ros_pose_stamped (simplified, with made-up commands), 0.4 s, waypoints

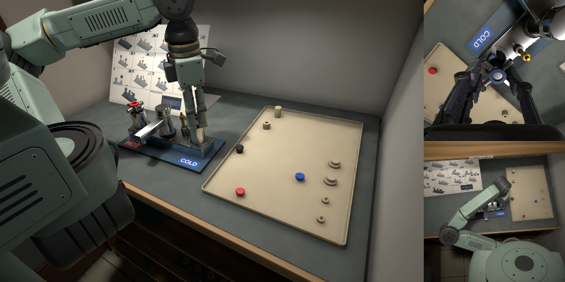R 535 64 122, 0 0 -100, 57 82 0, 40. Base. Camera 190 -288 403, 61 53 -59, 61 -79 -9
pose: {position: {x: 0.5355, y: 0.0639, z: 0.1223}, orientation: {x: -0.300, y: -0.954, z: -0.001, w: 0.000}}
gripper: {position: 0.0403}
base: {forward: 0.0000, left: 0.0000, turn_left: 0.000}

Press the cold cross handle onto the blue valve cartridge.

pose: {position: {x: 0.5354, y: 0.0638, z: 0.1151}, orientation: {x: -0.301, y: -0.954, z: -0.001, w: 0.000}}
gripper: {position: 0.0324}
